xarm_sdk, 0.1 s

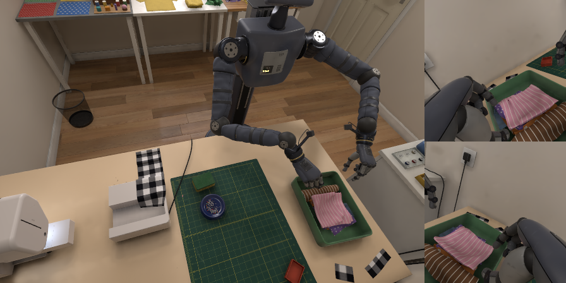R 654 -5 903, 27 38 -89, 93 15 35, 22, tips 15 21 124, 15 73 125, 6 43 74, -10 40 66, -21 39 60. L 660 182 901, 27 -37 -89, -91 19 -36, 28, tips 15 -17 124, 15 -77 126, 6 -43 74, -10 -41 66, -21 -39 59. Base. Camera 874 -573 1677, -54 23 -81, 28 96 8
right.set_servo_cartesian([653.7, -4.5, 902.5, 158.6, -18.1, 105.9])
right.set_gripper_position(193)
right.move_thumb(15.1, 21.1, 124.2)
right.move_index(14.9, 72.7, 125.3)
right.move_middle(6.2, 43.1, 73.8)
right.move_ring(-9.6, 40.0, 66.1)
right.move_little(-21.4, 38.7, 59.8)
left.set_servo_cartesian([659.6, 182.1, 901.2, -158.2, -16.4, -108.2])
left.set_gripper_position(244)
left.move_thumb(14.9, -17.4, 124.3)
left.move_index(14.7, -76.5, 125.5)
left.move_middle(6.4, -43.3, 74.5)
left.move_ring(-9.9, -40.6, 65.8)
left.move_little(-21.0, -39.2, 59.3)
base.move(0.0, 0.0, 0.0)

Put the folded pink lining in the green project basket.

right.set_servo_cartesian([653.0, -6.8, 908.2, 159.3, -17.1, 106.7])
right.set_gripper_position(191)
right.move_thumb(14.8, 21.3, 124.4)
right.move_index(14.9, 72.1, 125.3)
right.move_middle(6.2, 43.4, 73.2)
right.move_ring(-9.6, 40.4, 65.9)
right.move_little(-21.0, 38.8, 59.2)
left.set_servo_cartesian([657.4, 183.0, 908.9, -158.7, -15.1, -109.6])
left.move_thumb(14.7, -17.0, 124.4)
left.move_index(14.7, -76.4, 125.5)
left.move_middle(6.4, -43.3, 73.8)
left.move_little(-21.6, -39.2, 58.8)
